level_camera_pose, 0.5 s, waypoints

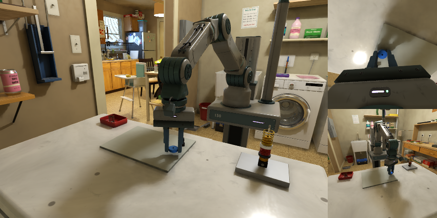R 28 274 485, 0 100 0, -100 0 10, 27. Camera 307, 0 30 95, 100 0 0
R507568371500600500400500510027

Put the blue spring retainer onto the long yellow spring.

R520549367500600500400500510000
